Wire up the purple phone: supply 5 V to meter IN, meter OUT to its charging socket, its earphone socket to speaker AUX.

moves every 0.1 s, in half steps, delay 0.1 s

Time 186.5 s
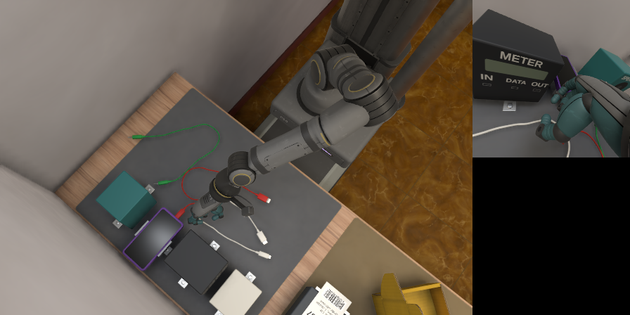C573 R485776289509596473405501469013t514521590i514557591m505537562e568695340

R563504457489430493500
R568506453482434487500
R573512449478438481500
R577518450476440477500
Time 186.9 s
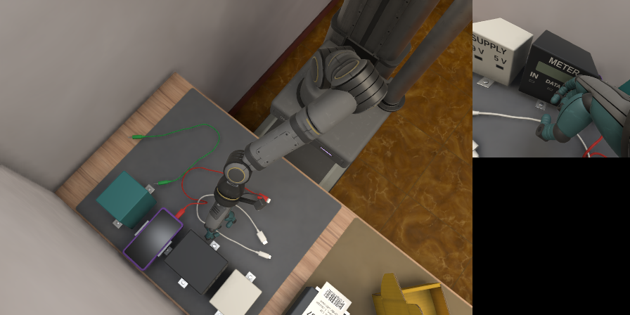C573 R496777282522594475424501435013t514521590i514557591m505537562e562692344

R574528451480442475500
R569534455485444478500
R555538465490448485500
R543536473494456489500
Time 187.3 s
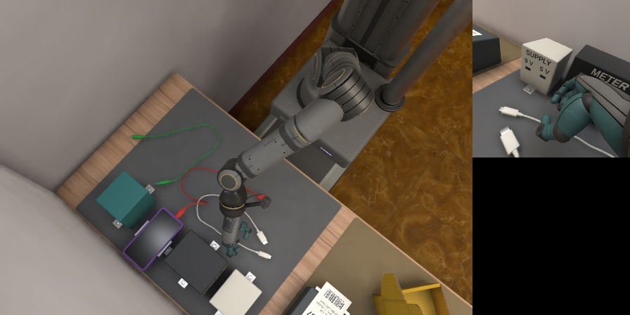C573 R508780274542587475448500414013t514521590i514557591m505537562e556695340

R526526484498470494500
R514514493
hold
R501500502500498500500
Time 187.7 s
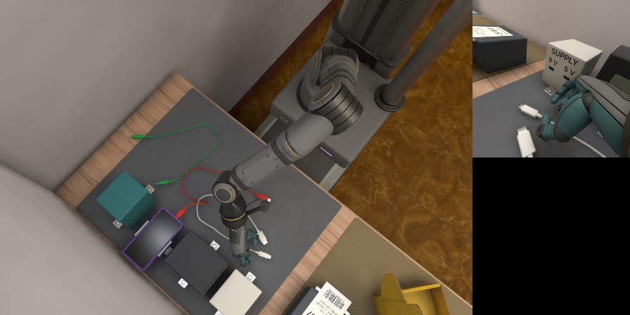C573 R514785271550585482466500406013t514521590i514557591m505537562e553701336

hold
R498500501
R506502498
R519508493500502500500
R531514491e519500495
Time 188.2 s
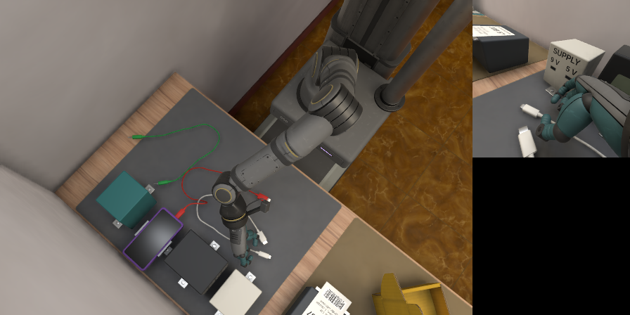C573 R515785271550585483467500406013t514521590i514557591m505537562e552701336

R534518489498502501500
R529522491498502501500
R519522493
R509520497t501505500i501496500
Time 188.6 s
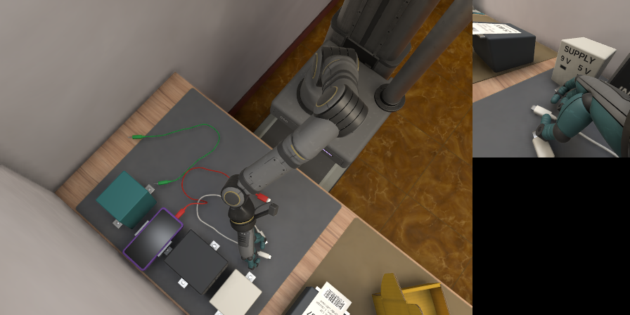C573 R520788269550585482466500406013t514521590i514557591m505537562e555701335

R504516499
R500514500i500496500
Ri500496500
Ri500496500
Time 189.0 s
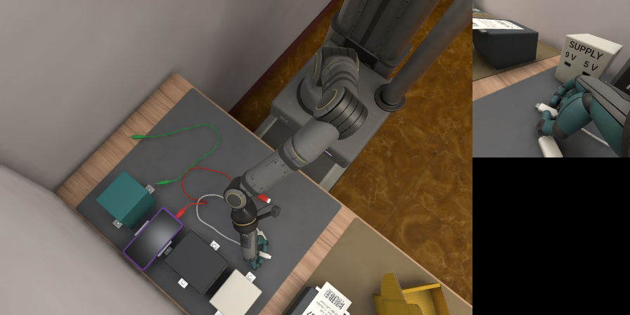C573 R521790269550585481466500406006t516526590i515554591m505537562e555702334

Rt498501500i501496500
R497504503t498501500i501495500
Rt498502500i500500501
Rt498501500i500498499
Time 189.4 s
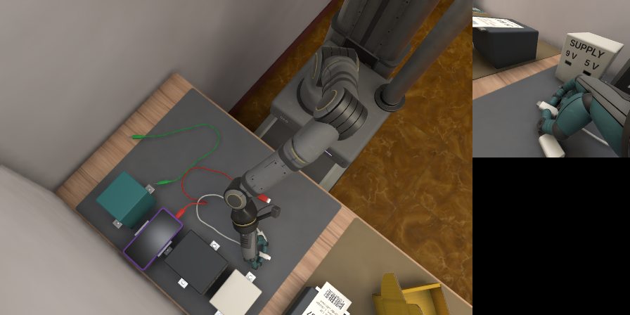C573 R521791269550585482466500406003t517528590i516549592m505537562e555702334

Rt499506497i501492496m500500498
Rt499511494i502487492m500500497
Rt500513493i503486492
Rt500514492i503485491m500500497
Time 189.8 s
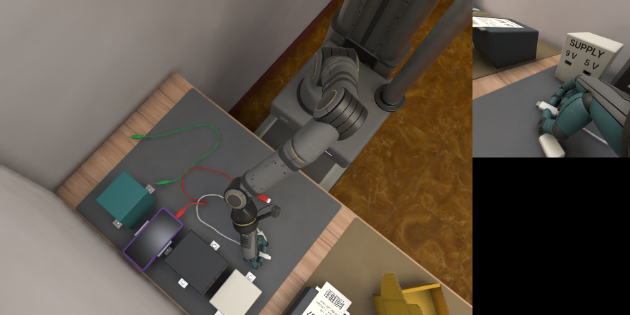C573 R521791269550585481466500406002t517528590i516549591m505537561e555702334

Rm500500497
hold
Rm500500497
R496498501
R497490503500502500500
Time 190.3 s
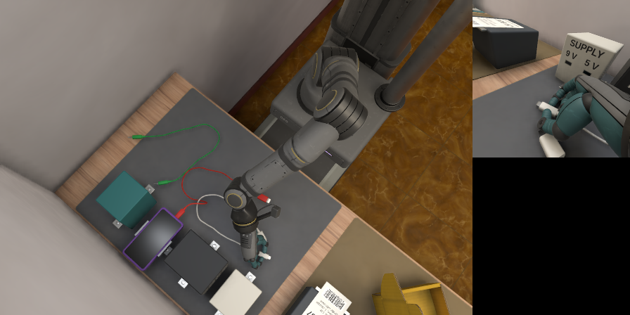C573 R521791269550585481466499406002t516528590i515549592m505537557e555702334

R495478504500508500500m500500498
R493464505500516500500i503486491
R489454506501526502500t500510495i502491495m500501498
R486448507504536505500t500506497i501494497
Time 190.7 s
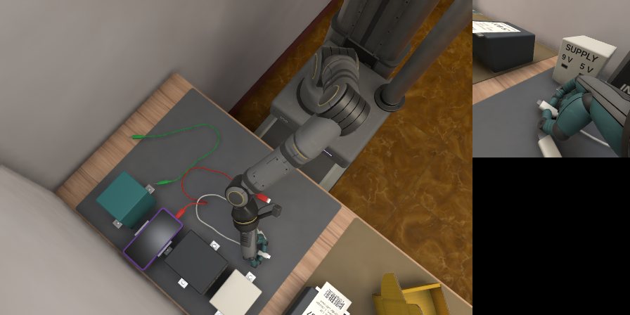C573 R521788269548585479461500408001t516528590i515548592m505537554e556700335

R485450510509542514500m500501499
R481456511515544524500
R481468511524540531500e555466539
R479478512531536538500t500508496i501493496e561482522
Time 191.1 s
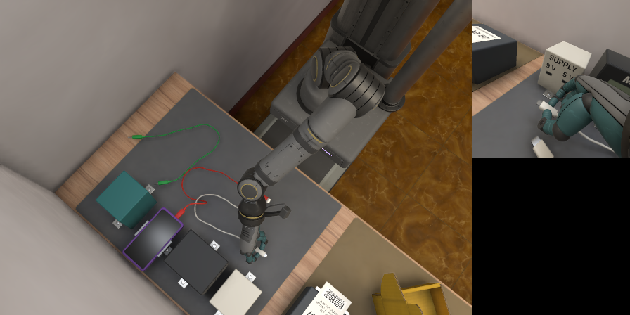C573 R518780270536590474442500419002t516528590i515548592m505538553e562693342

R478486510532538535500t501510495i502491495e573502501
R478488508529542532500t501511494i502490494e591524481
R476490509522550524500t501513493i502489493e606550463
R476492509516558515500t502514492i503487492
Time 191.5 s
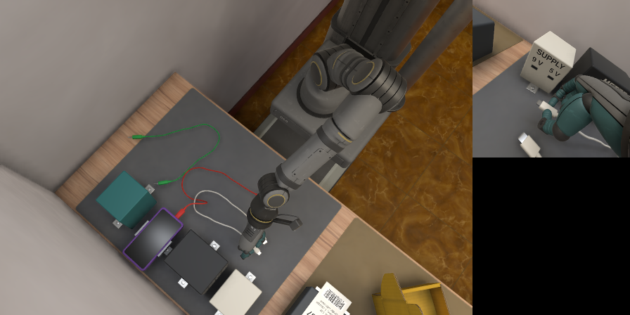C573 R514779272515598485426501433002t516528590i515548592m505538553e572692344

R478492510507566506500t501515491i502486491
R480492510498570501500
R481492511489570498500
R483494511482570496500t502513493i502488493
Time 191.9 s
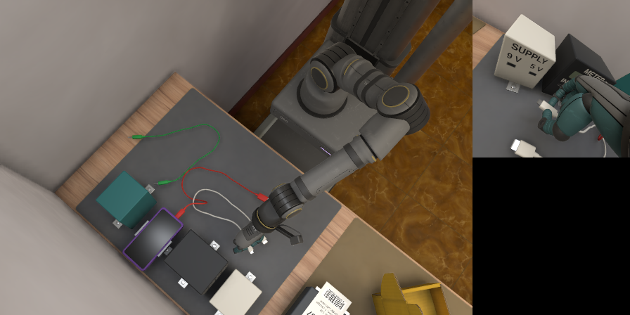C573 R510778274506599486407500462002t516529590i516548592m505538553e588703337

R483496511475568496500i502487492
R486498509469566497500t501510495i501491495
R486500509464564501500t501511494i501490494
R488500509463564503500t501507497i501494497
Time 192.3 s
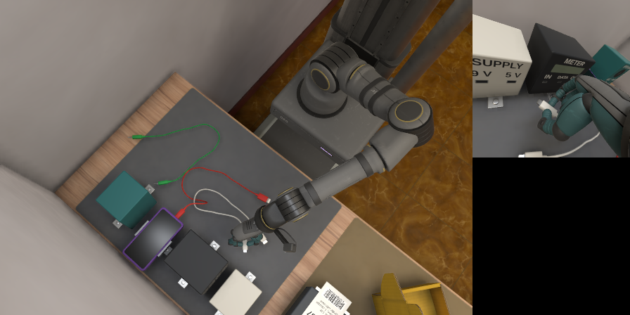C573 R508777275500596471400500498002t516528590i515548592m505538553e597714334

R488500507464564507500e541586491
R488502507469564507500e534594489
R486506507475564507500e522602485
R484508508481562507500e510590486
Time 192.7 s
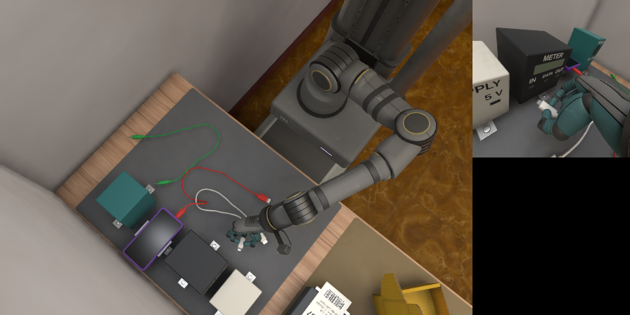C573 R506777276485589456405500533002t516528591i516548592m505538553e603726332

R484512508488558507500e493578481
R486512507493550505500e485560482
R488508507497536503500
R493506505500522500500
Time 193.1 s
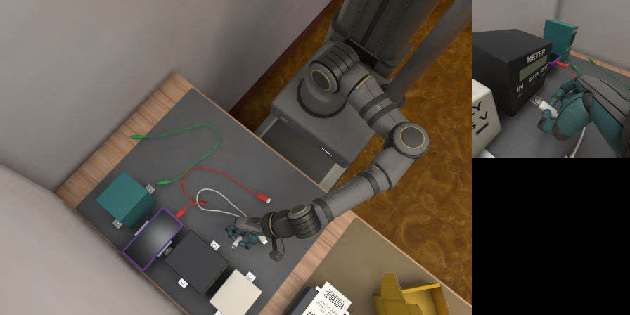C573 R503778277470585457418500557002t516528591i516548592m505538553e603739330

hold
hold
hold
hold
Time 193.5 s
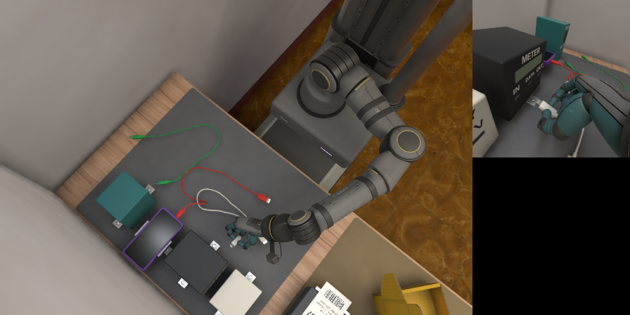C573 R502779277465585460424500565002t516528591i516548592m505538553e602742329

R490502491506496493500
R482506481515494488500
R475506473520494484500
R472506472520494484500
R478504474
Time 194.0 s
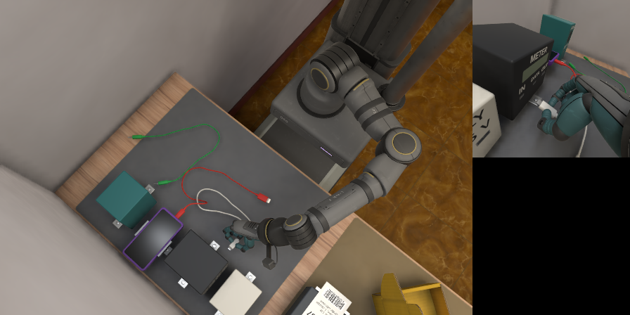C573 R501780275470589465423499563002t516528591i516548592m505538553e598740326

R482502479506496493500
hold
R492500495
hold
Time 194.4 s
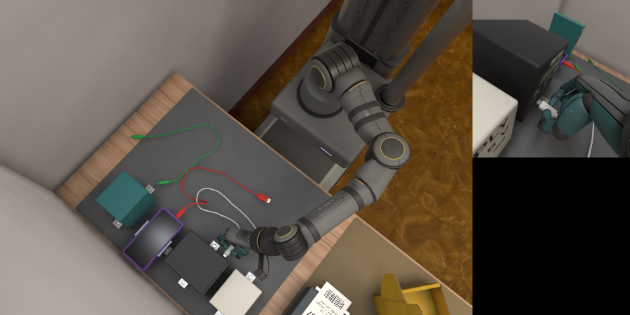C573 R498781272475592469421499562002t516528591i516548592m505538553e591739323

hold
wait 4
R497500499
R495500498
R494498496
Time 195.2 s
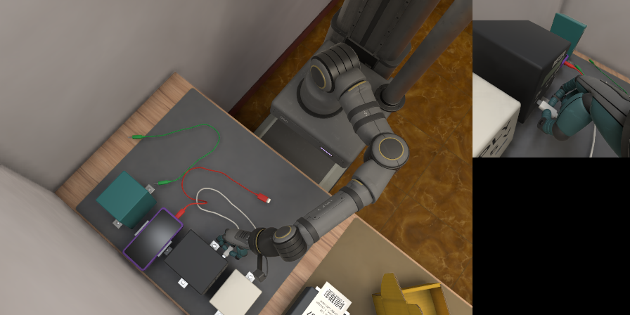C573 R498781271475592469421500561002t516528591i516548592m505538553e591739323

R493498494
R493496494
hold
Rt502509495i501493496
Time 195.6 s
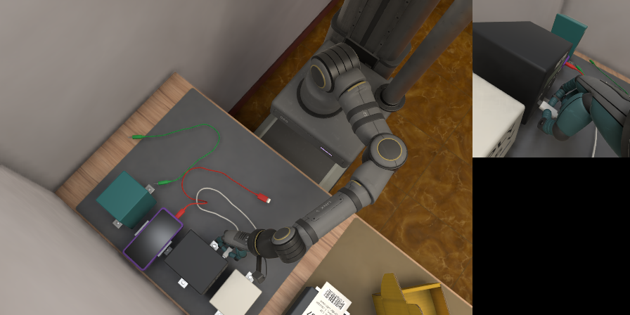C573 R497781270475592469421500562002t516528591i516548592m505538553e589739322

Rt502510494i501491495
Rt503512493i502490494
R496498500t502513493i502489494
Rt503514492i503487492
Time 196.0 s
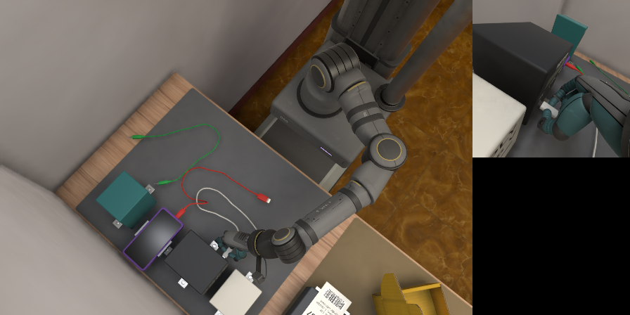C573 R497780270475592469421500562002t516528590i515548592m505538553e589739322

Rt502515491i501486490
Ri501485489
Ri503486491
hold
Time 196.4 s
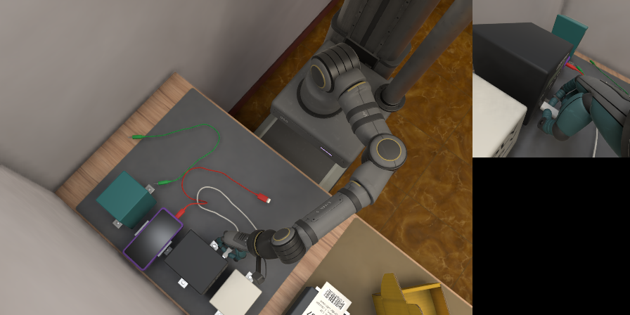C573 R497780270475592469421500561002t516529590i515548592m505538553e589738322

R497498499500504500500t503519489i504484489
R495498498498510501500t503519488i504483488
R493498494497514503500t504521487i505482487
R490498491495516504500
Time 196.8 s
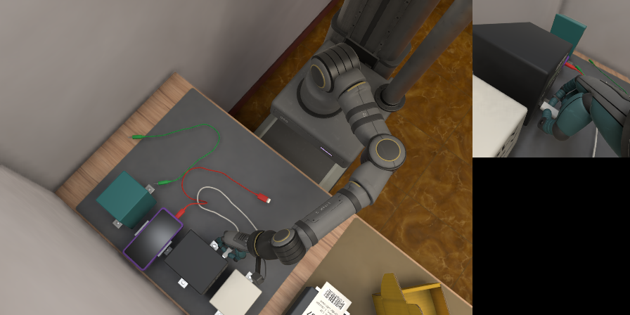C573 R497780270475592469423500564002t516529590i515548592m505538553e589739322

R489498487495514504500
R487498488495514504500
R488498490495510504500
R488498492
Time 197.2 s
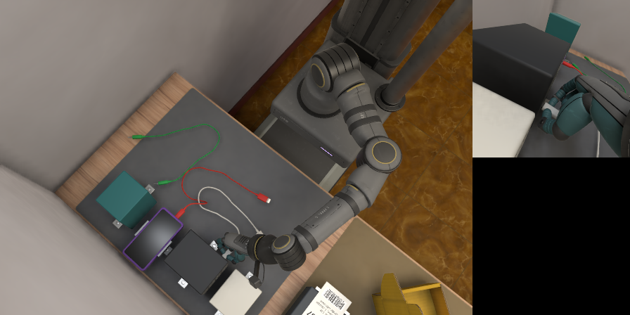C573 R496780268470590470428500569002t516529591i515548592m505538553e586740321

hold
R492498495
hold
hold
R496498500500492500500
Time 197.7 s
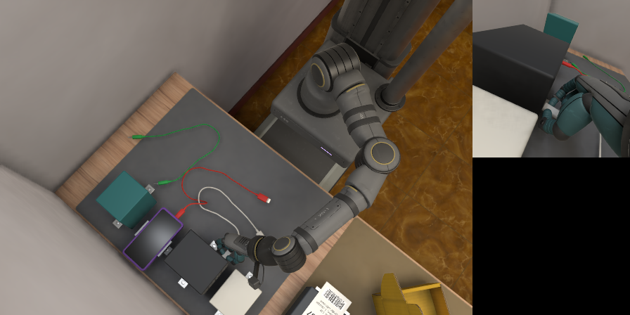C573 R496780268469590469429500571002t516529591i515548592m505538553e586741321

R499500503500486500500
R501500504500486500500
R501500504500490500500
hold
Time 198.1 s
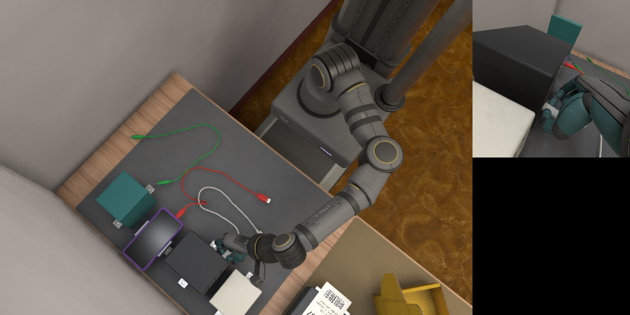C573 R496780268470590467425499566001t517529591i515548592m505538553e588740322

Rt503517489i504485490
Rt502513493i502489494m500500499
Rt502510494i502491495
R498498501t501512493i502489494
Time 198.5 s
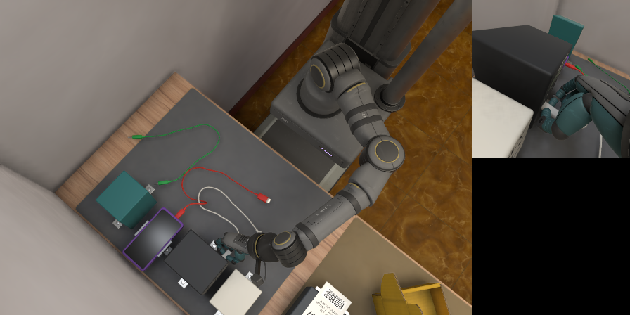C573 R496780268471590467424499565001t518529591i515548592m505538553e588740322

R495496498499502498500t501513492i502487492
R492496496499504498500t501512493i502488493
R490496495i502489494m500500501
R489496493t502515491i503487492
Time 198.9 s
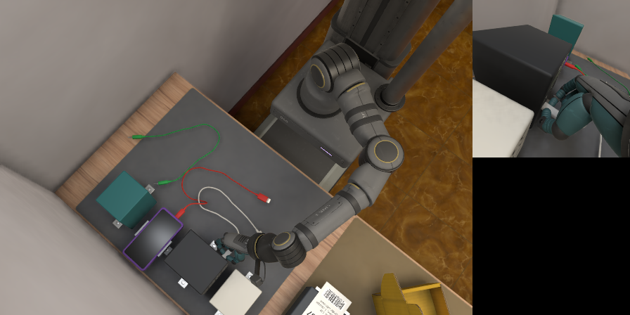C573 R496780268471590468425500566002t517529591i515548592m505538552e588740322

R488496492t503517489i504484490
R488498492t503519487i504482488
Rt504521485i505480486
Rt505523484i505479484
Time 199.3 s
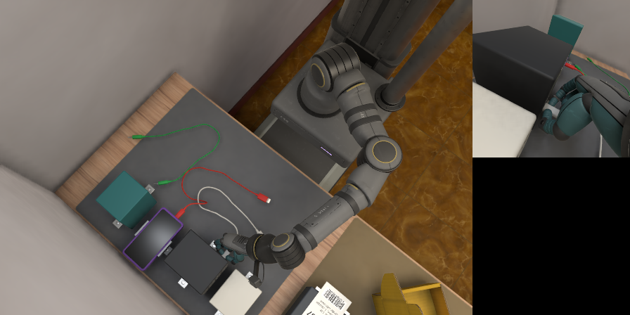C573 R495780268471590468426500567002t515529590i515549593m505538553e587740321

Rt506524482i506478482
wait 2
R496500500
R501500502498498501500e512508504
R501500504
hold
